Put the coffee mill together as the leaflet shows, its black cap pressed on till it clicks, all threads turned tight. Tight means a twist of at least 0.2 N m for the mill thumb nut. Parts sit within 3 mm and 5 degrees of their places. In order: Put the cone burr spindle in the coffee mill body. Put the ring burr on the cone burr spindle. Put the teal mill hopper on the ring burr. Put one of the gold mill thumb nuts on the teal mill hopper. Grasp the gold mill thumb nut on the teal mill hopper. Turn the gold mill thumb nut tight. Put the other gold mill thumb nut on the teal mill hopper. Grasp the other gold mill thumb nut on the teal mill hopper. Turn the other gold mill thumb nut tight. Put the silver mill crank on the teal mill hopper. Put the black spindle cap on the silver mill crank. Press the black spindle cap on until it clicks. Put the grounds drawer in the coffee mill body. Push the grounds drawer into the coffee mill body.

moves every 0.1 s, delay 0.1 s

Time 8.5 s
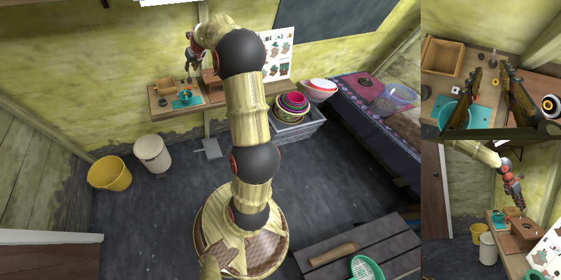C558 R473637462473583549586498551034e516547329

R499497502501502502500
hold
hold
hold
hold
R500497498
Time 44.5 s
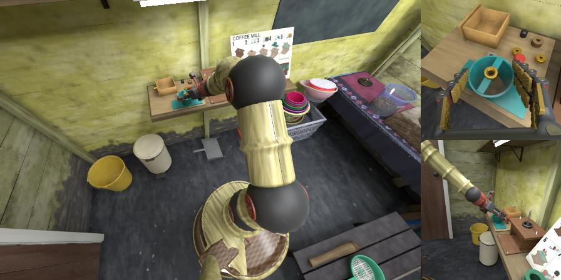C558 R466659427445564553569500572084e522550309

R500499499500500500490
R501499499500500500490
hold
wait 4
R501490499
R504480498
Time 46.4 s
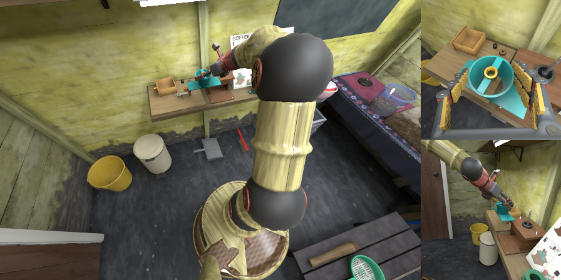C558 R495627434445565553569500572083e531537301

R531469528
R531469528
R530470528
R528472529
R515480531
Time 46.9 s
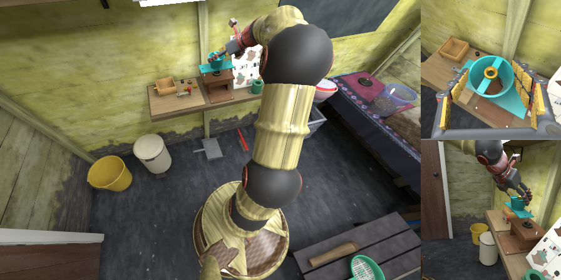C558 R512612450445565553569500572083e536539311

R501491532
R493507527
R493517518
R496522508
R499523501
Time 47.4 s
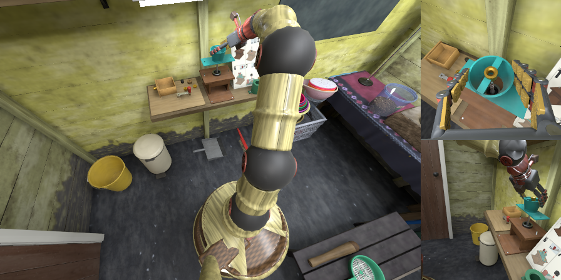C558 R513614464445565553569500572083e538545324

R500519497
R500512497
R500505498
hold
hold
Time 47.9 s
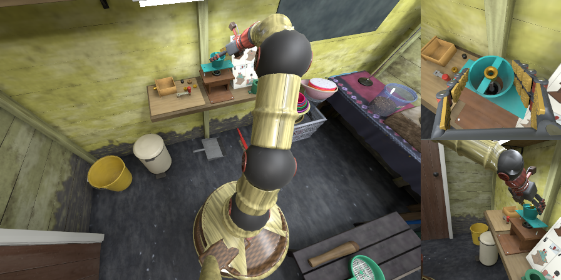C558 R512623464445564553569500572083e538547326

hold
hold
hold
R499497498
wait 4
R500500498
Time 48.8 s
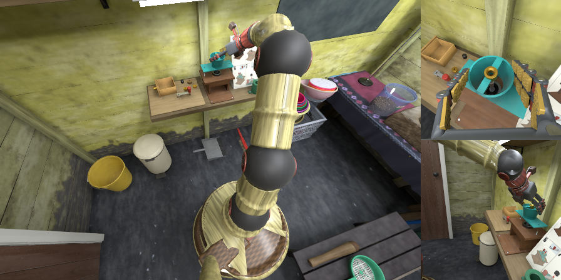C558 R512623464445564553569500572083e538547326

R500502498501499501500
R500503498
R501503499
R500502498
R499503498
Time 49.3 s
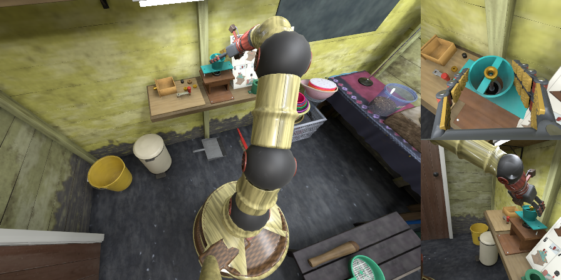C558 R512625464444563553569500573083e538548327

R499503498
R500503499
R501502499
R501502498
R500503498
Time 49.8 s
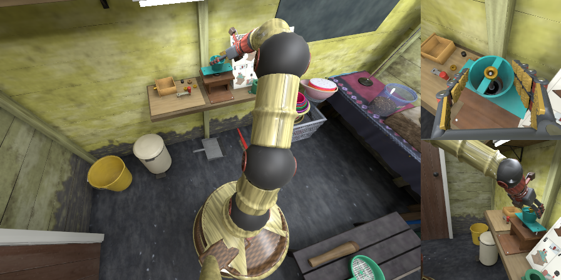C558 R512628464444563553569500573083e538549328

R499503498
R499502499
R500502499
R500502498
R500503498
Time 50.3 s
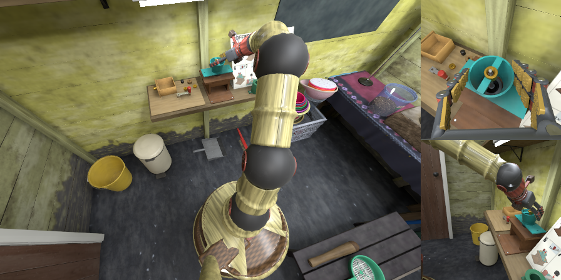C558 R512631464444563553569500573083e538550329

R500503499
R500503500
R500503500
R499502500
R500503499
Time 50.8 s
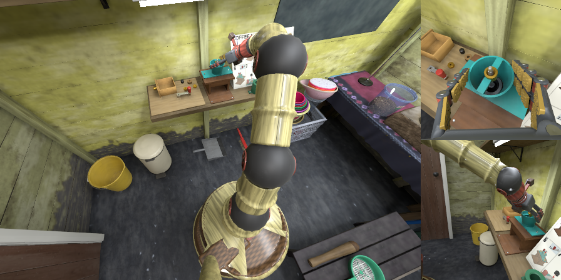C558 R512633464444563553569500573083e539550330

R500502499
hold
R500498499500500499500
hold
hold
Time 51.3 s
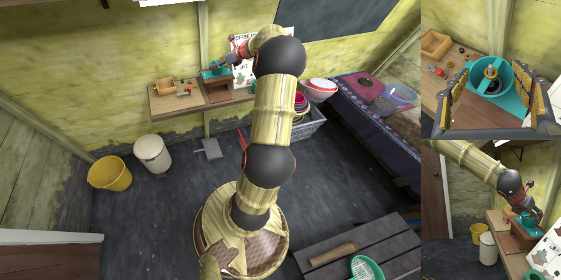C558 R512635464444564553569500573083e539551331

R500499499500500499517
hold
hold
hold
hold
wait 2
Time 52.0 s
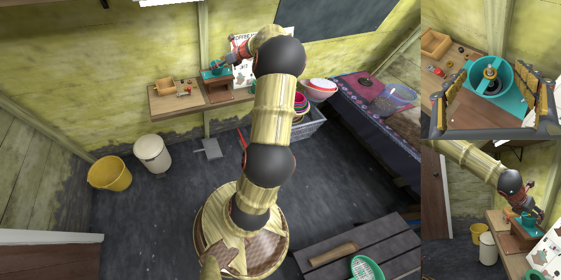C558 R512635465444564553569500573095e539551331

hold
R502495496
R506488492
R512480487
R517474482
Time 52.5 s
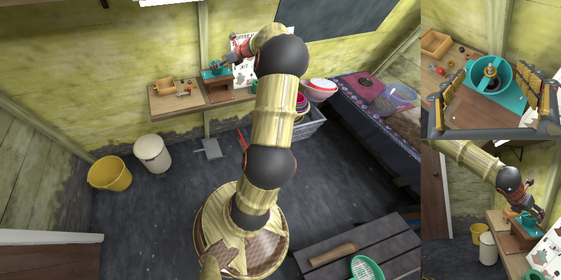C558 R514632462444564553569500573100e539550329

R519472476501499498460
R519474468503497495460
R507479464506493488460
R487485465508488480500
R471490466509484474500
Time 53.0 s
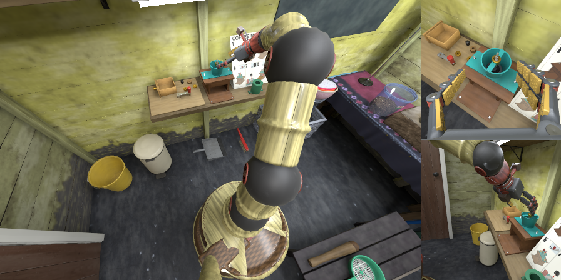C558 R521620448449567554563486577100e539541314

R466492467508482473460
R466492467507480473460
R467492467505479473460
R466498475503477473461
R466509488500475473500
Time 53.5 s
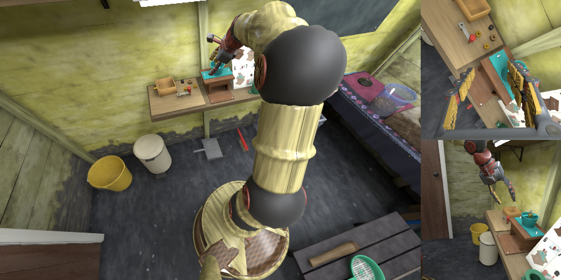C558 R503616431468581549516454587061e530533297

R470521505497475476500
R477529520494478480500
R482532527493481484500
R483532528493481486500
R484531527493481488500
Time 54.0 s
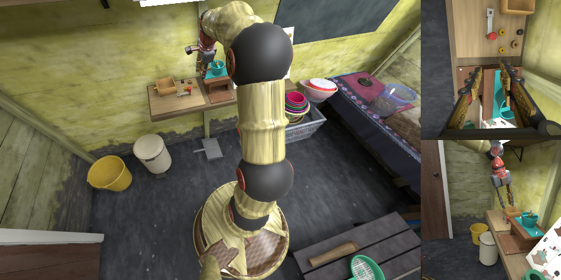C558 R490630439486594531461466586036e522539314

R484531527493481489500
R484531527492482491500
R483531527491482492500
R485529526491482493500
R487526523492484495500
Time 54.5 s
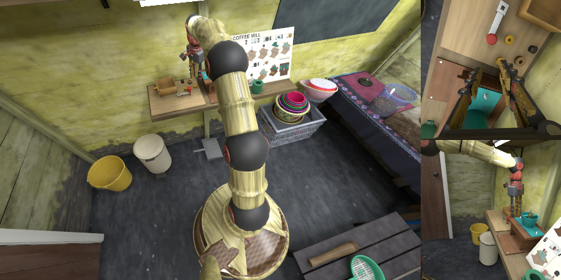C558 R481648454496599510429490570036e511559343

R489520517494487497500
R492514511496491498500
R495507506498494499500
hold
hold
